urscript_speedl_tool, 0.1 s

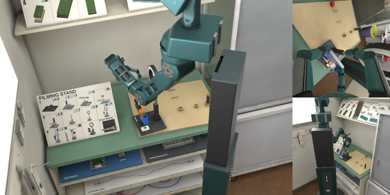R -133 1107 1483, 65 74 16, 63 -41 -66, 56, tips 0 -44 153, 18 10 147, -39 22 152. Base. Camera 1375, -4 64 77, 100 7 0

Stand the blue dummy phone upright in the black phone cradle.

speedl(in_tool([-0.005, 0.012, 0.006, 0.05, 0.03, 0.06]), a=5)
rq_move(183)
set_thumb([0.000, 0.000, 0.000])
set_index([0.000, 0.000, 0.000])
set_middle([0.000, 0.000, -0.010])
set_base([0.000, 0.000, 0.00])
